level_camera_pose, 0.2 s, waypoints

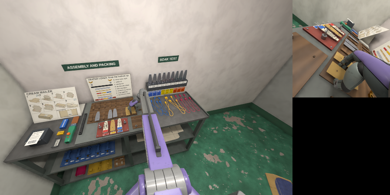R -136 783 760, 0 100 -6, -97 -2 -25, 39, tips 15 20 123, 24 75 123, 6 75 123, -9 31 75, -18 31 67. Base. Camera 1618, 0 62 78, 100 0 0
R466696440500600494403498475039t500500500i500500500m500500500r500500500l500500500 B500500500

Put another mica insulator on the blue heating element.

R466693440500600494403498475036t500502499i500499500m500499500l501500501
